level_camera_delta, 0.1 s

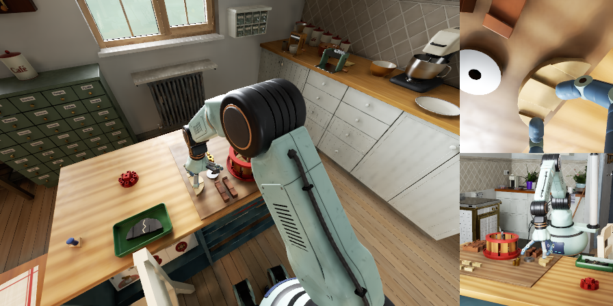R -138 626 423, -9 99 -5, -87 -11 -48, 101, tips 0 -111 126, 28 16 133, -28 16 132. Base. Camera 664, 0 73 68, 100 0 0

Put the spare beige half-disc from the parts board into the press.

R500513500500500500501t500500500i500500500m500500501 B500500500
